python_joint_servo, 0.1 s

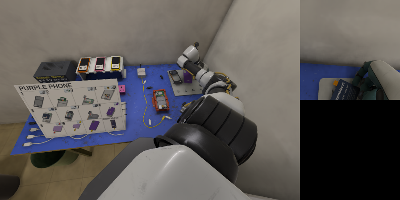R joints 2 61 61 26 -91 141, 220 -780 15, 12 -27 -96, -92 -40 0, 27, tips 16 18 107, 16 76 108, 7 43 68, -10 40 60, -21 40 55. Torso joints 326. Base. Head -47 55. Camera 63 -59 613, 35 -41 -84, -73 -68 3
arm.servo_j([0.036, 1.058, 1.064, 0.462, -1.584, 2.461])
arm.gripper.move(0.027)
arm.move_thumb(0.016, 0.018, 0.107)
arm.move_index(0.016, 0.076, 0.108)
arm.move_middle(0.007, 0.043, 0.068)
arm.move_ring(-0.010, 0.040, 0.060)
arm.move_little(-0.021, 0.040, 0.055)
torso.move(0.326)
base.move(0.000, 0.000, 0.000)
head.move(-0.817, 0.961)

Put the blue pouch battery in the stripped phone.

arm.servo_j([0.004, 1.089, 1.098, 0.503, -1.597, 2.478])
arm.gripper.move(0.012)
arm.move_thumb(0.016, 0.023, 0.106)
arm.move_index(0.017, 0.071, 0.106)
arm.move_middle(0.007, 0.043, 0.065)
arm.move_ring(-0.010, 0.041, 0.057)
arm.move_little(-0.021, 0.041, 0.053)
